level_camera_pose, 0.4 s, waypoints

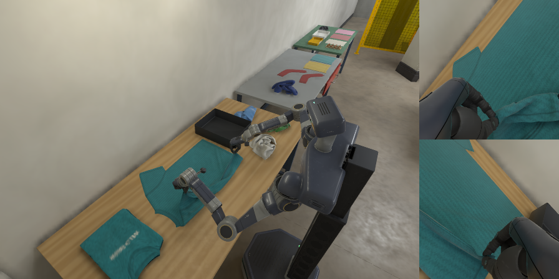R 170 1112 1190, 0 100 0, -95 0 31, 0, tips 14 44 122, 17 55 125, 7 45 63, -10 43 56, -22 42 51. L -146 1075 830, 6 99 -9, 57 -10 -81, 0, tips 16 -41 122, 16 -54 124, 7 -45 63, -10 -43 56, -22 -42 51. Base. Camera 1987, 0 64 77, 100 0 0
R543778548500600500405500531000t500500500i500500500m500500500r500500500l500500500 L464769457506599491557490419000t500500500i500500500m500500500r500500500l500500500 B500500500

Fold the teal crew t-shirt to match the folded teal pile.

R549776547500600500408500538000t506533481i507466479 L472762451504600495555494417000t504468482i507532480
